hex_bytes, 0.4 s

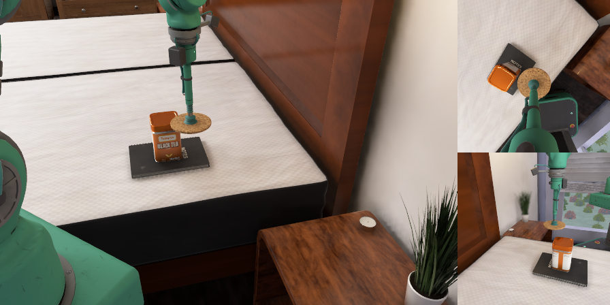R -92 475 848, 1 100 -1, 86 -1 -51, 0. Camera 674, 0 55 83, 100 0 0

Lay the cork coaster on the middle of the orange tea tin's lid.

8E03E9835800800800FFF
